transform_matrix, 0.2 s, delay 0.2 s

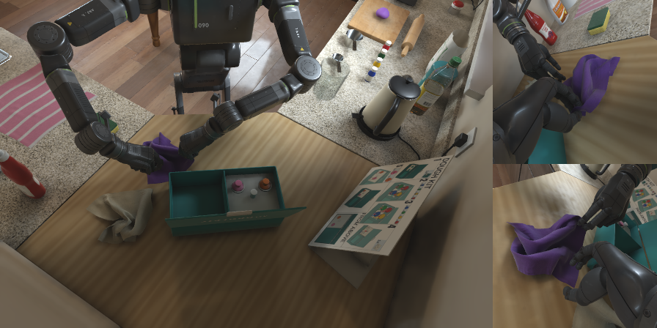R 466 -290 51, 0 2 -100, 5 100 2, 42, tips 15 19 124, 24 75 125, 7 76 125, -10 40 66, -21 39 60. L 443 -135 66, -1 0 -100, -1 100 0, 0, tips 16 -43 122, 23 -58 124, 6 -56 124, -10 -43 56, -22 -42 51. Base. Camera 1045 -199 988, -49 22 -85, 22 97 12
right matrix: -0.999 0.047 0.002 0.466 0.047 0.999 0.023 -0.290 -0.001 0.023 -1.000 0.051; gripper: 0.042; thumb: 0.015 0.019 0.124; index: 0.024 0.075 0.125; middle: 0.007 0.076 0.125; ring: -0.010 0.040 0.066; little: -0.021 0.039 0.060
left matrix: -1.000 -0.011 -0.005 0.443 -0.011 1.000 -0.001 -0.135 0.005 -0.001 -1.000 0.066; gripper: 0.000; thumb: 0.016 -0.043 0.122; index: 0.023 -0.058 0.124; middle: 0.006 -0.056 0.124; ring: -0.010 -0.043 0.056; little: -0.022 -0.042 0.051
base: 0.000 0.000 0.000

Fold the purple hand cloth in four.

right matrix: -0.999 0.048 0.004 0.458 0.048 0.999 0.023 -0.305 -0.002 0.023 -1.000 0.093; gripper: 0.044; thumb: 0.015 0.018 0.124; index: 0.024 0.076 0.125; middle: 0.007 0.077 0.125
left matrix: -0.994 -0.108 -0.006 0.438 -0.108 0.994 0.000 -0.128 0.006 0.001 -1.000 0.099; thumb: 0.018 -0.063 0.112; index: 0.022 -0.048 0.120; middle: 0.005 -0.045 0.119; ring: -0.011 -0.043 0.056; little: -0.021 -0.042 0.051
